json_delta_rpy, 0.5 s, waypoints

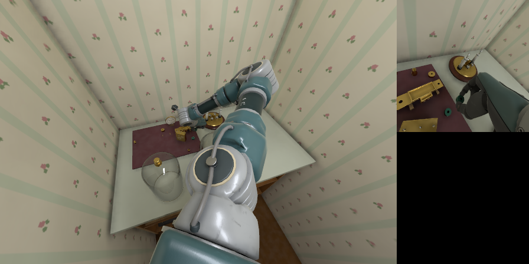R 257 -603 94, 12 -5 -99, -42 -91 0, 6, tips 15 32 124, 16 61 125, 7 45 63, -10 41 57, -22 41 51. Base. Head -73 49. Camera 74 -81 696, 20 -63 -75, -95 -30 0

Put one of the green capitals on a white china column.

{"arm": {"position": {"x": -21.0, "y": -107.7, "z": 59.8}, "rotation": {"roll": 0.5, "pitch": 0.2, "yaw": 0.0}, "grip": 0.00, "thumb": {"thumb_x": 1.9, "thumb_y": 15.6, "thumb_z": -5.0}, "index": {"index_x": 2.0, "index_y": -14.7, "index_z": -5.4}, "middle": {"middle_x": 0.0, "middle_y": 0.1, "middle_z": 0.0}, "ring": {"ring_x": 0.2, "ring_y": 2.6, "ring_z": -1.6}, "little": {"little_x": 0.1, "little_y": 0.9, "little_z": -0.9}}}
